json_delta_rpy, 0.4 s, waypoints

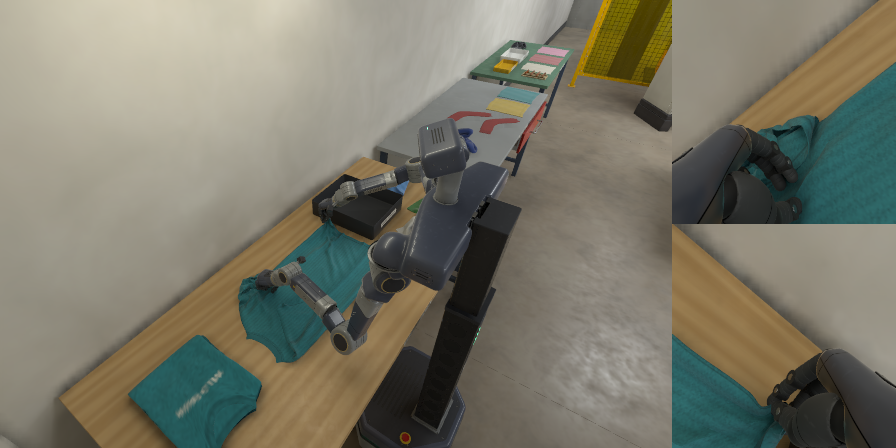R 616 -222 871, 1 -3 -100, 100 0 1, 0, tips 20 52 120, 26 59 127, 5 39 118, -10 43 56, -22 41 51. L 587 214 821, 13 0 -99, -99 0 -13, 13, tips 15 -33 125, 24 -61 125, 6 -61 125, -10 -40 66, -21 -39 60. Base. Camera -198 873 1987, 44 -63 -64, -82 -57 0

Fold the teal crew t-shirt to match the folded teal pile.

{"right": {"position": {"x": 0.0, "y": 0.2, "z": 0.2}, "thumb": {"thumb_x": 0.5, "thumb_y": 26.2, "thumb_z": -17.4}, "index": {"index_x": -7.6, "index_y": -26.0, "index_z": -11.6}, "middle": {"middle_x": -0.4, "middle_y": -1.8, "middle_z": -1.6}, "ring": {"ring_x": -0.2, "ring_y": 0.2, "ring_z": -0.4}, "little": {"little_x": 0.4, "little_y": 0.0, "little_z": 0.0}}, "left": {"position": {"x": 7.1, "y": 2.0, "z": -0.2}, "rotation": {"roll": -0.1, "pitch": -0.4, "yaw": 0.0}, "grip": 0.14, "thumb": {"thumb_x": -0.6, "thumb_y": 0.8, "thumb_z": -0.4}, "index": {"index_x": 0.2, "index_y": 0.0, "index_z": 0.3}, "middle": {"middle_x": 0.0, "middle_y": -0.5, "middle_z": 0.5}, "ring": {"ring_x": 0.0, "ring_y": 0.2, "ring_z": -0.4}, "little": {"little_x": 0.4, "little_y": 0.0, "little_z": -0.4}}}
